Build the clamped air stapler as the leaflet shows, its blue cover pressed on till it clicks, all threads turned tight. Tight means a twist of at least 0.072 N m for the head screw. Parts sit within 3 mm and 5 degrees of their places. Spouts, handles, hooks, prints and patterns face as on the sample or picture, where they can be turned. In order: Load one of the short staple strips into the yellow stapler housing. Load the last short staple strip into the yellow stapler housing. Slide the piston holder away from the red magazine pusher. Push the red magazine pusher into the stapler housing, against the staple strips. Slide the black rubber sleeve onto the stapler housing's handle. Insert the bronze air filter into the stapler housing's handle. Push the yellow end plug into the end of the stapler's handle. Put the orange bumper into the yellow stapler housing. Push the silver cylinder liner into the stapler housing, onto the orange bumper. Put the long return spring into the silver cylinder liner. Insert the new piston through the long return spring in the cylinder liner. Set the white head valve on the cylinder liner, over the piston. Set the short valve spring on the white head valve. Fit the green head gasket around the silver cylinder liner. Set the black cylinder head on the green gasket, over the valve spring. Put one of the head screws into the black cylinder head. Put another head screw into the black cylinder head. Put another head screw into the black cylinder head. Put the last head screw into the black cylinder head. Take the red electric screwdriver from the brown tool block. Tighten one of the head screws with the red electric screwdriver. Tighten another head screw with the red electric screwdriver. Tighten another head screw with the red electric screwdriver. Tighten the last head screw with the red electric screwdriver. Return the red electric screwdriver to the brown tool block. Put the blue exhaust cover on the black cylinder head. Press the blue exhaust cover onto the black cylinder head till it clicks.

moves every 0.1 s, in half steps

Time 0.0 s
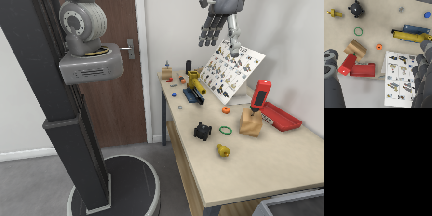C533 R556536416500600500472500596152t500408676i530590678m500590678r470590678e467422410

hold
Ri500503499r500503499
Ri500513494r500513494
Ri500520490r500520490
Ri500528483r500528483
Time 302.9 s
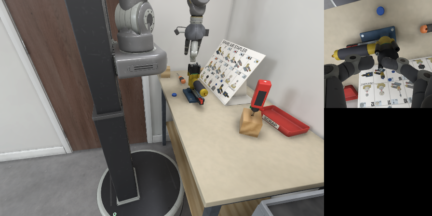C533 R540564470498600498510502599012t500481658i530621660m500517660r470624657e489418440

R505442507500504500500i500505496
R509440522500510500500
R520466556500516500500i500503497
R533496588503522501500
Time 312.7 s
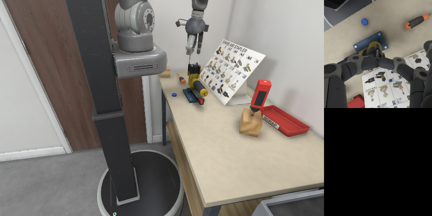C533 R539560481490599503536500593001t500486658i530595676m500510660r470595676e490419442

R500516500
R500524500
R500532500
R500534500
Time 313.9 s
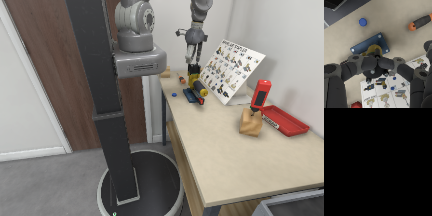C533 R539571481489599504536500593001t500486658i530595676m500510660r470595676e496422451

R500504496
hold
hold
hold
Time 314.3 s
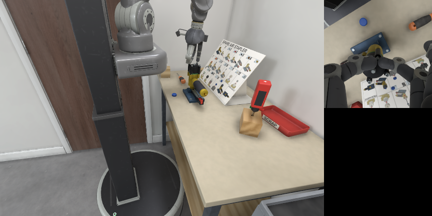C533 R539571480489599504536500593001t500486658i530595676m500510660r470595676e496422451

R499502503
R500502504
R500504504
R498504505
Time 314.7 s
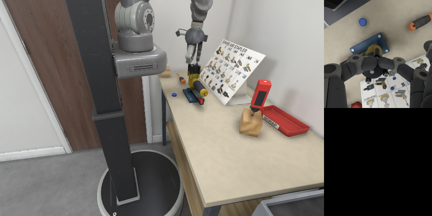C533 R539571481489599504536500593001t500486658i530595676m500510660r470595676e496422451

hold
hold
hold
R502502499
R503502497
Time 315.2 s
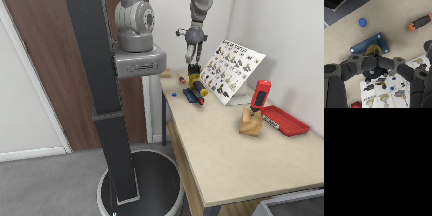C533 R539571481489599504536500593001t500486658i530595676m500510660r470595676e496422452

R503504497
hold
hold
R497502499
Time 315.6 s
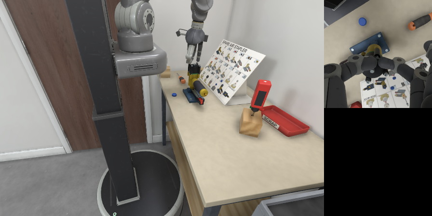C533 R540571481489599504536500593001t500486658i530595676m500510660r470595676e496422452

R496502500
R494502500
R493504499
hold
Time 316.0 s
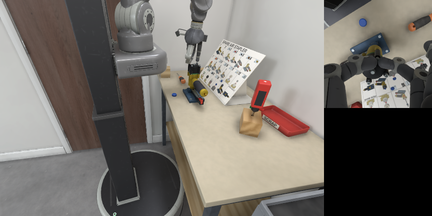C533 R539571481489599504536500593001t500486658i530595676m500510660r470595676e496422451

hold
hold
R502502499
R504502499
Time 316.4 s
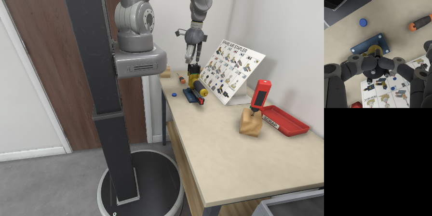C533 R539571481489599504536500593001t500486658i530595676m500510660r470595676e496422451

R504504500
R504504500
hold
hold
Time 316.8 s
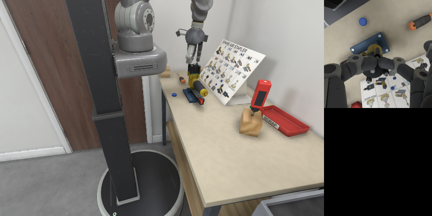C533 R539571481489599504536500593001t500486658i530595676m500510660r470595676e496422451

hold
R498502501
R496502501
R494502502
hold
